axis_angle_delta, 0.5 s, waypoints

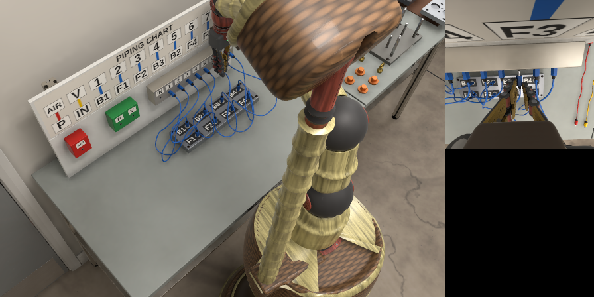R 675 -82 163, 0 0 -100, 23 -97 0, 12. Base. Camera -272 497 1287, 48 -30 -83, -50 -86 2

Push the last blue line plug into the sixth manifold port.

position: 1.9 0.5 0.1; gripper: 0.0
